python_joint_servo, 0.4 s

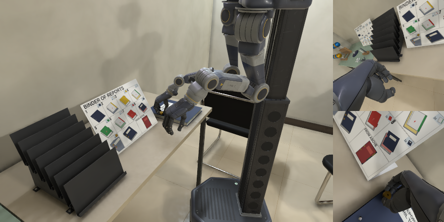R joints 56 -2 -51 74 7 -37 -13, 460 -203 44, 0 0 -100, 100 6 0, 16, tips 16 32 124, 21 62 124, 3 63 125, -13 59 122, -28 61 110. L joints 55 -20 -21 125 6 -72 -22, 343 302 241, 0 0 -100, -97 -26 0, 20, tips 15 -29 124, 21 -64 126, 4 -64 125, -12 -65 122, -28 -67 109. Torso joints 760. Base. Camera 296 1095 739, 9 -88 -47, -100 -10 -1
right.servo_j([0.974, -0.027, -0.887, 1.291, 0.124, -0.641, -0.231])
right.gripper.move(0.016)
right.move_thumb(0.016, 0.032, 0.124)
right.move_index(0.021, 0.062, 0.124)
right.move_middle(0.003, 0.063, 0.125)
right.move_ring(-0.013, 0.059, 0.122)
right.move_little(-0.028, 0.061, 0.110)
left.servo_j([0.953, -0.352, -0.371, 2.189, 0.103, -1.255, -0.380])
left.gripper.move(0.020)
left.move_thumb(0.015, -0.029, 0.124)
left.move_index(0.021, -0.064, 0.126)
left.move_middle(0.004, -0.064, 0.125)
left.move_ring(-0.012, -0.065, 0.122)
left.move_little(-0.028, -0.067, 0.109)
torso.move(0.760)
base.move(0.000, 0.000, 0.000)

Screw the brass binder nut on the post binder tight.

right.servo_j([0.885, 0.009, -1.037, 1.271, -0.467, -0.771, 0.822])
right.gripper.move(0.002)
right.move_thumb(0.015, 0.043, 0.121)
right.move_index(0.021, 0.057, 0.124)
right.move_middle(0.004, 0.058, 0.123)
right.move_ring(-0.013, 0.060, 0.122)
left.gripper.move(0.019)
left.move_thumb(0.015, -0.030, 0.124)
left.move_index(0.021, -0.065, 0.126)
base.move(0.000, 0.000, -0.001)
